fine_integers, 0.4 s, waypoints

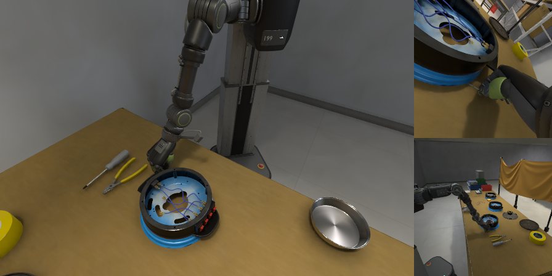R 432 -482 14, -4 6 -100, 55 -83 -7, 0, tips 17 48 112, 19 61 112, 6 50 67, -12 46 61, -26 45 55. Camera 909 -435 579, -73 16 -66, 20 98 2
43227,-48191,1423,-29438,-8849,296,0,1650,4785,11204,1946,6057,11188,643,5009,6693,-1180,4613,6080,-2586,4474,5513

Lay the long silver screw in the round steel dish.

43218,-48200,1387,-29480,-8722,295,0,1673,4883,11149,1920,5974,11129,641,5004,6657,-1183,4611,6091,-2583,4473,5521
